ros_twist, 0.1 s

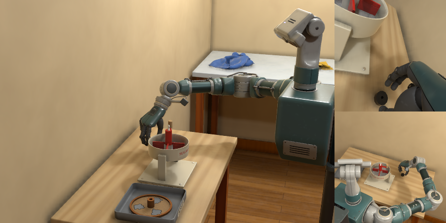R 626 -65 43, 1 1 -100, 35 94 1, 38, tips 15 21 124, 24 73 126, 7 73 125, -10 40 66, -22 39 60. Base. Camera -152 1510 826, 39 -85 -35, -91 -41 0

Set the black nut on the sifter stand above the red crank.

twist: {linear: {x: 0.002, y: 0.008, z: -0.068}, angular: {x: 0.00, y: 0.00, z: 0.00}}
gripper: {position: 0.036}
thumb: {thumb_x: 0.000, thumb_y: 0.000, thumb_z: 0.000}
index: {index_x: 0.000, index_y: 0.000, index_z: 0.000}
middle: {middle_x: 0.000, middle_y: 0.000, middle_z: 0.000}
ring: {ring_x: 0.000, ring_y: 0.000, ring_z: 0.000}
little: {little_x: 0.000, little_y: 0.000, little_z: 0.000}
cmd_vel: {linear: {x: 0.000, y: 0.000}, angular: {z: 0.00}}
